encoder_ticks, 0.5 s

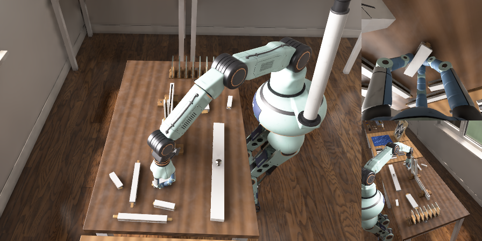R joints -39 67 53 -4 55 -75, 509 426 17, 0 1 -100, -44 90 0, 13, tips 0 -27 147, 7 4 146, -8 4 146. Torso joints 303. Base. Camera 421 1102 1097, 2 -69 -72, -100 -3 0
1608,2813,2646,2000,2678,1196,13,0,-27,147,7,4,146,-8,4,146,303,0,0,2048

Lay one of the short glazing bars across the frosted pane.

1576,2677,2838,1964,2541,1329,0,0,-12,141,4,-5,143,-5,-7,142,303,0,0,2048
